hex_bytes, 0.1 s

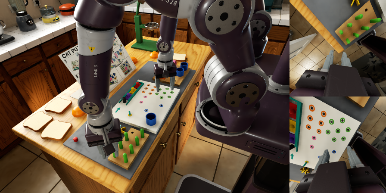R 66 537 720, 0 100 -1, 99 0 14, 58. L -140 502 345, -1 100 0, 98 1 19, 28. Base. Camera 640, -4 63 77, 100 6 0

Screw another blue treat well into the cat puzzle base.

8C48D08038097F95E0613800800800800800800B30800800800
